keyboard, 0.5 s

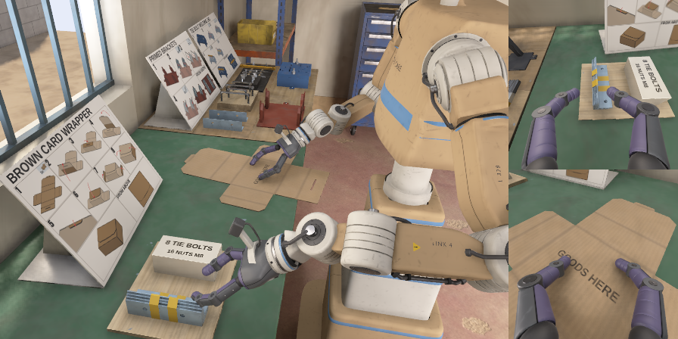R 26 648 1067, -79 56 -25, -30 0 95, 69, tips 0 -43 146, 0 42 146. L -75 536 497, -80 58 15, 18 0 98, 41, tips 0 29 146, 0 -29 147. Base. Camera 664, 1 52 85, 100 -2 0

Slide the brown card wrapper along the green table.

R> d8 s31 q5 z2 thumb 0 0 1 index 0 1 1 L> a1
